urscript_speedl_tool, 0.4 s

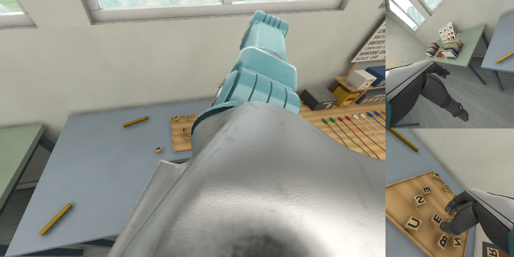R 57 620 500, 0 100 0, -26 0 96, 30, tips 15 25 124, 24 69 125, 7 69 125. L -468 306 -234, 0 100 0, 94 0 -34, 96, tips 15 12 123, 21 -106 124, 4 -106 125. Base. Head -70 51. Camera 686, 0 77 63, 100 0 0

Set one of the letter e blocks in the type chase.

speedl(in_tool([0.016, -0.001, 0.076, 0.00, 0.00, 0.00]), a=5) # right
rq_move(192) # right
set_thumb([0.002, 0.010, 0.000]) # right
set_index([0.000, -0.008, 0.000]) # right
set_middle([0.000, -0.010, 0.000]) # right
speedl(in_tool([0.000, 0.000, 0.000, 0.00, 0.00, 0.00]), a=5) # left
rq_move(0) # left
set_thumb([0.000, 0.000, 0.000]) # left
set_index([0.000, 0.000, 0.000]) # left
set_middle([0.000, 0.000, 0.000]) # left
set_base([0.000, 0.000, 0.000])
set_head([0.00, 0.00])
